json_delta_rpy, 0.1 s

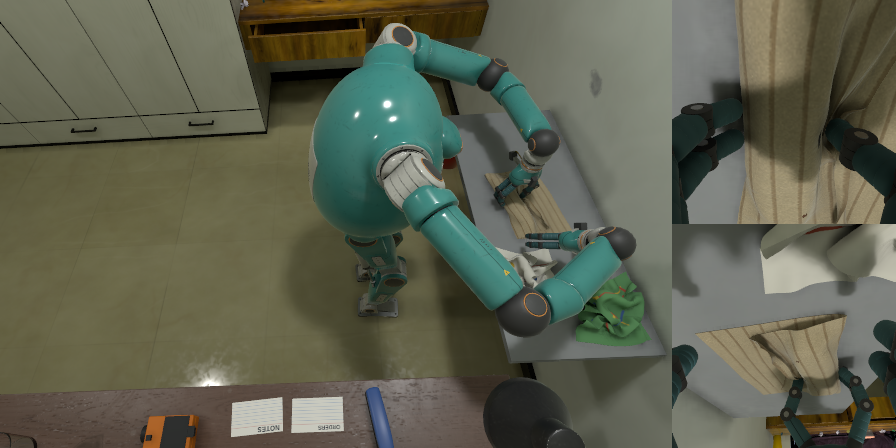R 447 -234 903, -1 53 -85, -100 0 1, 119, tips 0 -69 145, 12 68 147, -12 67 147. L 393 -55 858, -1 -2 -100, 97 22 -1, 55, tips 0 37 145, 12 -36 147, -12 -35 147. Base. Camera -124 -741 1840, -3 53 -85, 100 -2 -5

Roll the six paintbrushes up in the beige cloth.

{"left": {"position": {"x": -1.8, "y": -0.5, "z": 0.8}}}
